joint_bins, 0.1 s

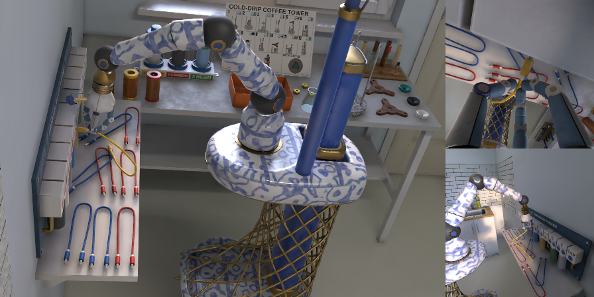R joints -32 37 -39 93 28 52 83, 584 38 185, 12 -1 -99, -16 -99 -1, 6, tips 0 -14 145, 9 6 144, -6 6 142. Torso joints 561. Base. Camera 508 1519 1253, -17 -79 -59, -98 11 14

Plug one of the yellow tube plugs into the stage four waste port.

124 123 128 137 127 114 122 59 128 126 129 129 128 129 126 129 129 128 128 128 128
